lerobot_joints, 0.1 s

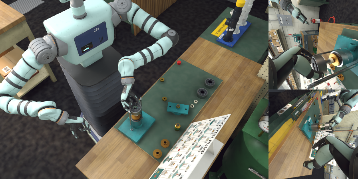R joints -4 66 2 130 87 -60 -37, 398 -308 163, 55 -15 -82, 26 97 0, 32, tips 12 8 104, 12 70 106, 5 37 62. L joints 74 33 -72 117 48 -80 35, 462 -46 200, 68 15 -72, -20 98 1, 35, tips 14 -7 105, 14 -72 106, 6 -37 53. Torso joints 300. Base. Camera 949 -385 1144, -48 35 -80, 64 76 -5
{"right_j1.pos": -4.2, "right_j2.pos": 65.9, "right_j3.pos": 2.4, "right_j4.pos": 130.3, "right_j5.pos": 86.7, "right_j6.pos": -60.1, "right_j7.pos": -36.8, "right_grip.pos": 40, "right_thumb_x.pos": 12.3, "right_thumb_y.pos": 8.5, "right_thumb_z.pos": 104.5, "right_index_x.pos": 12.3, "right_index_y.pos": 69.8, "right_index_z.pos": 105.6, "right_middle_x.pos": 5.1, "right_middle_y.pos": 36.5, "right_middle_z.pos": 62.3, "left_j1.pos": 73.7, "left_j2.pos": 33.4, "left_j3.pos": -72.2, "left_j4.pos": 116.8, "left_j5.pos": 48.2, "left_j6.pos": -80.2, "left_j7.pos": 35.0, "left_grip.pos": 43, "left_thumb_x.pos": 13.6, "left_thumb_y.pos": -7.2, "left_thumb_z.pos": 104.8, "left_index_x.pos": 13.6, "left_index_y.pos": -71.7, "left_index_z.pos": 105.6, "left_middle_x.pos": 5.7, "left_middle_y.pos": -37.4, "left_middle_z.pos": 53.1, "t1.pos": 300.4, "forward.pos": 0.0, "left.pos": 0.0, "turn_left.pos": 0.0}

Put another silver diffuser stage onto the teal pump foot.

{"right_j1.pos": -4.2, "right_j2.pos": 65.9, "right_j3.pos": 2.4, "right_j4.pos": 130.3, "right_j5.pos": 86.7, "right_j6.pos": -60.1, "right_j7.pos": -36.8, "right_grip.pos": 40, "right_thumb_x.pos": 12.0, "right_thumb_y.pos": 8.2, "right_thumb_z.pos": 104.5, "right_index_x.pos": 12.3, "right_index_y.pos": 69.8, "right_index_z.pos": 105.6, "right_middle_x.pos": 5.2, "right_middle_y.pos": 37.1, "right_middle_z.pos": 61.9, "left_j1.pos": 69.7, "left_j2.pos": 32.2, "left_j3.pos": -74.4, "left_j4.pos": 114.6, "left_j5.pos": 41.9, "left_j6.pos": -77.2, "left_j7.pos": 34.2, "left_grip.pos": 25, "left_thumb_x.pos": 14.1, "left_thumb_y.pos": -32.7, "left_thumb_z.pos": 100.5, "left_index_x.pos": 15.0, "left_index_y.pos": -47.7, "left_index_z.pos": 102.3, "left_middle_x.pos": 5.7, "left_middle_y.pos": -37.5, "left_middle_z.pos": 53.1, "t1.pos": 300.4, "forward.pos": -0.1, "left.pos": -0.1, "turn_left.pos": 0.0}
